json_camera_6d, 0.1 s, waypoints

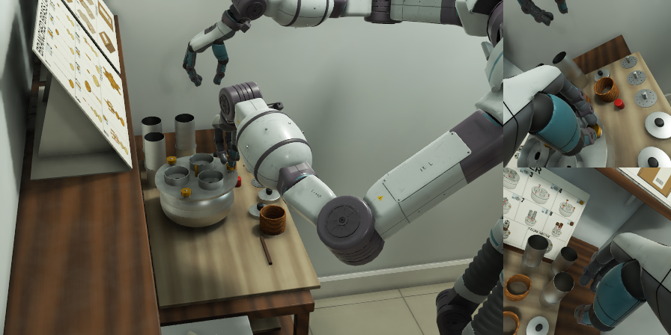R -125 -252 2140, 0 85 52, -100 -3 5, 32, tips 21 31 153, 34 84 155, 9 84 154. L -56 -23 1977, 0 86 51, 43 46 -77, 4, tips 22 -47 152, 33 -71 154, 9 -71 153. Base. Camera 1174, 1 -85 -52
{"right": {"position": [-0.125, -0.252, 2.140], "rotation": [-0.060, 0.520, -0.852, -0.998, -0.029, 0.052], "gripper": 0.032, "thumb": [0.021, 0.031, 0.153], "index": [0.034, 0.084, 0.155], "middle": [0.009, 0.084, 0.154]}, "left": {"position": [-0.056, -0.023, 1.977], "rotation": [0.901, -0.222, 0.371, 0.433, 0.461, -0.775], "gripper": 0.004, "thumb": [0.022, -0.047, 0.152], "index": [0.033, -0.071, 0.154], "middle": [0.009, -0.071, 0.153]}, "base": [0.000, 0.000, 0.000]}

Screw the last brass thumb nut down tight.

{"right": {"position": [-0.125, -0.251, 2.143], "rotation": [-0.060, 0.519, -0.852, -0.998, -0.027, 0.053], "gripper": 0.032, "thumb": [0.021, 0.031, 0.153], "index": [0.034, 0.084, 0.155], "middle": [0.009, 0.084, 0.154]}, "left": {"position": [-0.055, -0.023, 1.979], "rotation": [0.766, -0.332, 0.550, 0.642, 0.396, -0.656], "gripper": 0.011, "thumb": [0.022, -0.042, 0.154], "index": [0.033, -0.074, 0.155], "middle": [0.009, -0.073, 0.154]}, "base": [0.000, 0.000, 0.000]}
